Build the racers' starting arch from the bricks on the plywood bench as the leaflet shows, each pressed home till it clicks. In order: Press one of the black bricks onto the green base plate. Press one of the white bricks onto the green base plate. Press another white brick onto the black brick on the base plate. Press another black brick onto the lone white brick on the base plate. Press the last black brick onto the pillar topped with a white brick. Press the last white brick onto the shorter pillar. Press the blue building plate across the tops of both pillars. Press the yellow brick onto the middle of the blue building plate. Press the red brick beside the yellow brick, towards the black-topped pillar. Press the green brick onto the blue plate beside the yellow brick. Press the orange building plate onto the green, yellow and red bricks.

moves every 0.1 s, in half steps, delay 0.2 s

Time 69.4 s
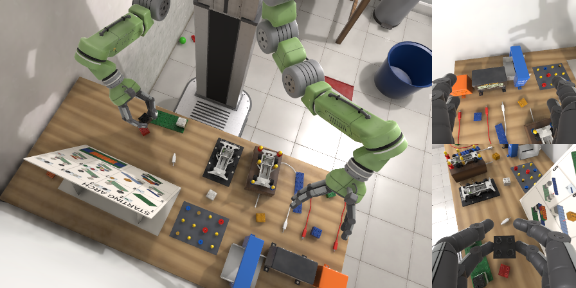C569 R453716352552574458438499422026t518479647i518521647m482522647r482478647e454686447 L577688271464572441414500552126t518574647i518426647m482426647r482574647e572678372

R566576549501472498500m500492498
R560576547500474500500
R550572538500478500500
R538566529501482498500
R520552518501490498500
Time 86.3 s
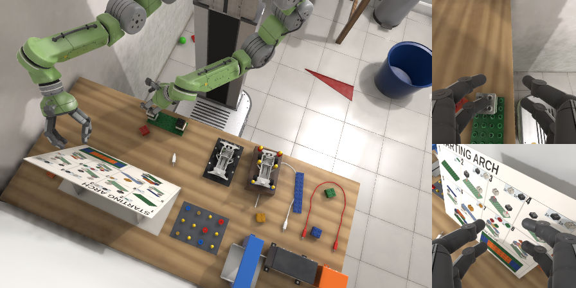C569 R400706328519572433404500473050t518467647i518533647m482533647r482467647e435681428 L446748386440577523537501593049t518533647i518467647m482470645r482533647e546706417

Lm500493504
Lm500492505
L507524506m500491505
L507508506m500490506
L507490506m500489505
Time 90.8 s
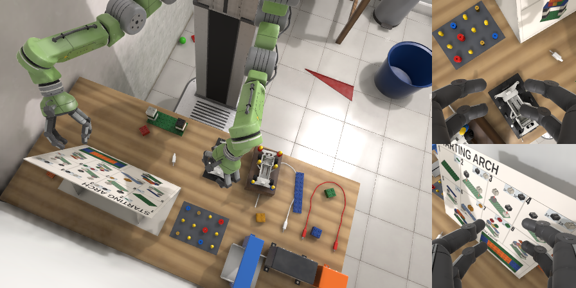C569 R400706328519572433404500473050t518467647i518533647m482533647r482467647e435681428 L513730309476596483441499580045t518531632i518471630m482471630r482529630e544692393

L604498474507468489500t500500498i500496501m500495501r500504501
L605500478507470489500i500497501r500503501e521492475
L604502484508470492500e524492473
L606504489510470492500e526490474
L607506493510470492500e528490474
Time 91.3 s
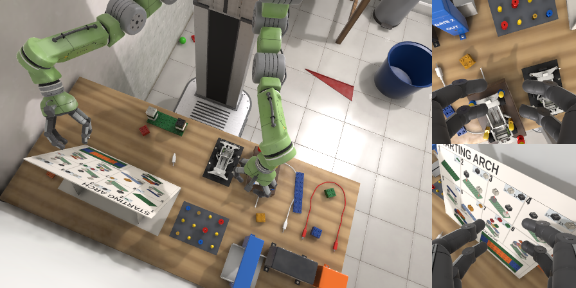C569 R400706328519572433404500473050t518467647i518533647m482533647r482467647e435681428 L542730301488598486419499559042t518530630i518471630m482471630r482529630e549688386

L607512495510472492500e531492477
L604520497508472494500e533494478
L602526498507472496500e533498476
L597532501507474496500
L588540503507478496500
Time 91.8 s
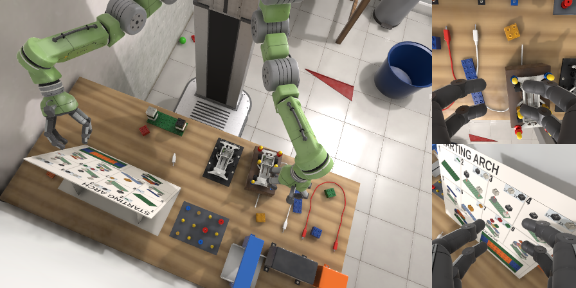C569 R400706328519572433404500473050t518467647i518533647m482533647r482467647e435681428 L571734300496600493406499535043t518530630i518470631m482470630r482530631e558685379

L576554502507482496500
L564568502505484497500
L536574503502490499500
L514572504
L499558502499500498500
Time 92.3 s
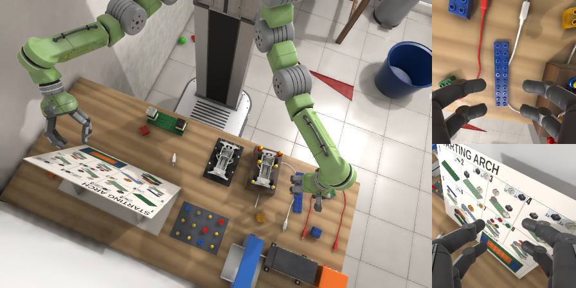C569 R400706328519572433404500473050t518467647i518533647m482533647r482467647e435681428 L592749300499600500401499517043t518530630i518470631m482470630r482530631e567687373

L497542503
L498520501
hold
hold
hold
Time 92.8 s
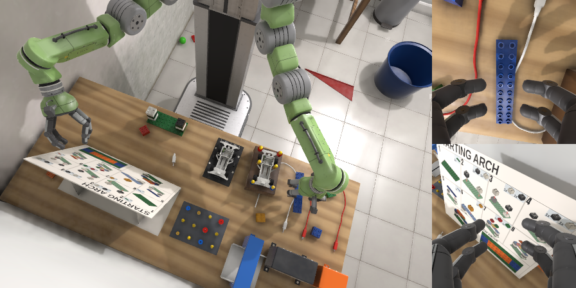C569 R400706328519572433404500473050t518467647i518533647m482533647r482467647e435681428 L593761300500600501401499516043t518530630i518470631m482470630r482530631e567691372

hold
hold
hold
L497498503
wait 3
L499512510
L500526516498498499500
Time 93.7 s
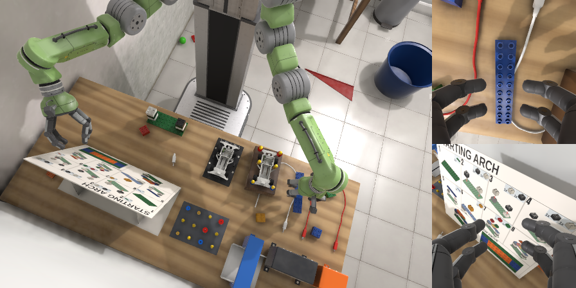C569 R400706328519572433404500473050t518467647i518533647m482533647r482467647e435681428 L592761300500600500401500516043t518530630i518470631m482470630r482530631e567691373

L498532514
L500532506
L499528502
L499520502t500496500i500503500m500503500r500497500
L499510502t500494500i500508500m500508500r500492500
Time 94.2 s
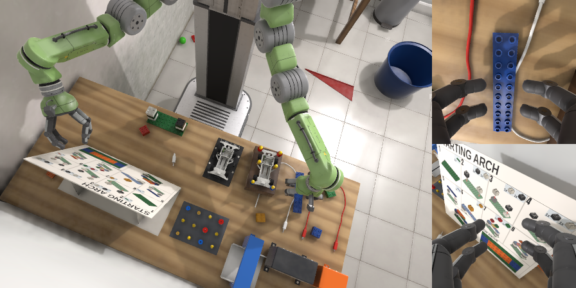C569 R400706328519572433404500473050t518467647i518533647m482533647r482467647e435681428 L592767302500600500401500516043t518530630i518470631m482470630r482530631e567694375

L499504502i500507500m500510500r500493500
Li500505500m500505500
Li500505500m500504500r500495500
Lt500499500m500499500r500500501
Lt500498500i500501500
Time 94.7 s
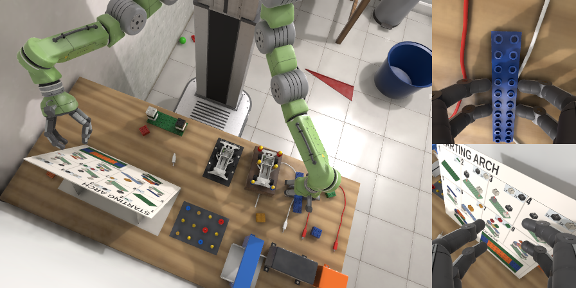C569 R400706328519572433404500473050t518467647i518533647m482533647r482467647e435681428 L592770302500600500401500516031t518524630i518477631m482478630r482523630e567695374

Lt500496500r500501500
Lt500494498i500511495m500511496r500489495
L499498504t500489494i500521488m500521489r500479489
L501492504t500486492i500525485m500524486r500476486
L499484504t500488493i500522488m500520489r500479489
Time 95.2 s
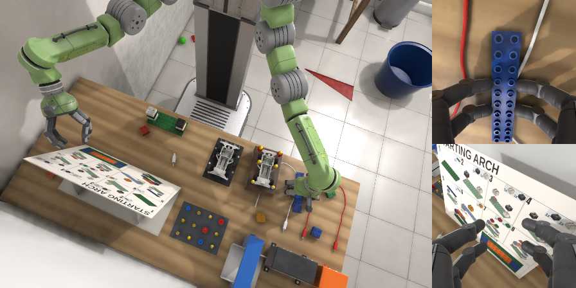C569 R400706328519572433404500473050t518467647i518533647m482533647r482467647e435681428 L592770302500600499401500516026t518521630i518480630m482479630r482521630e567695374

L500468500t500489494i500519490m500518491r500481491
L500456500t500490494i500517491m500516492r500483491
L499438502t500492495i500515493m500514494r500485493e498488499
L497422503t500493496i500513494m500512495r500486494
L487408503500504500500t500494496i500512494m500511495r500488494
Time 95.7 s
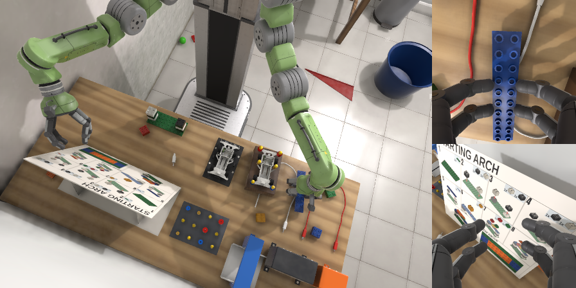C569 R400706328519572433404500473050t518467647i518533647m482533647r482467647e435681428 L592763302500600499401500516025t518522631i518480630m482480630r482521630e567693375

L470406504502510501500i500511495m500510495r500489495
L442424509502520501500t500495497i500510496m500509496r500490496
L414446512502528501500m500508496
L397470514502534501500t500496497i500509496r500491496
L391486514500536500500
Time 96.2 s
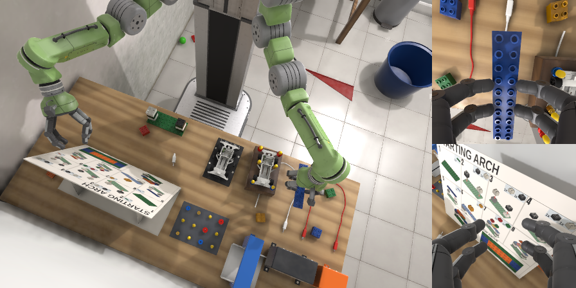C569 R400706328519572433404500473050t518467647i518533647m482533647r482467647e435681428 L583742303500600499403500526025t518522630i518480630m482480630r482521630e563687377

L390498516502536501500
L390500518502536501500t500496498m500507497
L392500523501536502500
L394500526501536502500
L393498527499538502500
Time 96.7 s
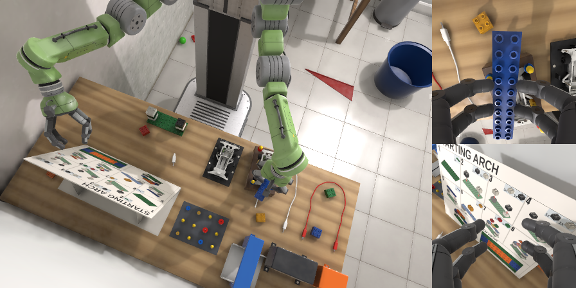C569 R400706328519572433404500473050t518467647i518533647m482533647r482467647e435681428 L554739307501600500417501556025t518522630i518480630m482480630r482521630e552687383

L394498532499538502500
L397500539502536501500
L398500539502536501500
L401500544499538502500
L402500548499538502500
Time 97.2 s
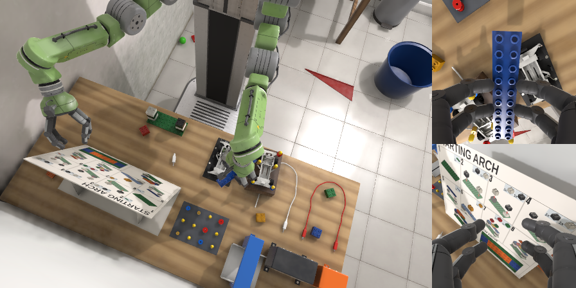C569 R400706328519572433404500473050t518467647i518533647m482533647r482467647e435681428 L526739315501600500441501581025t518522630i518480630m482480630r482521630e544688390

L406500551501536502500
L406498556501536502500
L410498559502538501500
L413500562502538501500
L415500564501536502500
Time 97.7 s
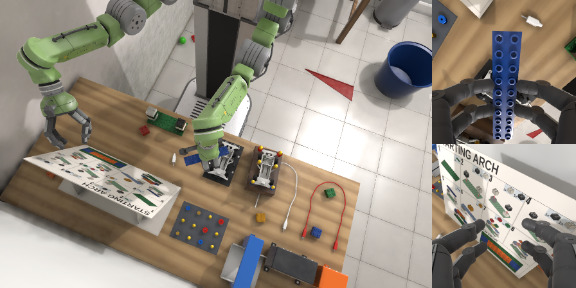C569 R400706328519572433404500473050t518467647i518533647m482533647r482467647e435681428 L499739329501600499472501596025t518522630i518480630m482480630r482521630e537688396

L416500569501536502500
L419500572501536502500
L421502572500536500500
L423514571500536500500
L428528568501534502500
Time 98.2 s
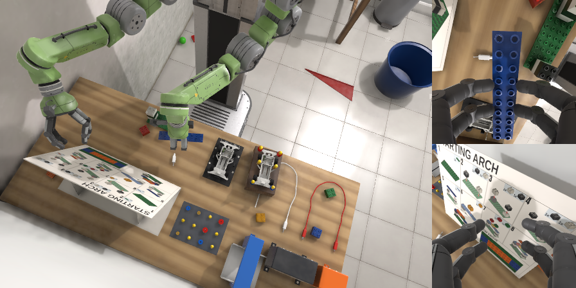C569 R399706328519572433404500473050t518467647i518533647m482533647r482467647e435681428 L476739347500600500507500600025t518522630i518480630m482480630r482521630e531688401

L441538559501528502500
L454538550501522502500
L468534535502516501500
L479526523500512500500
L491514512499506502500
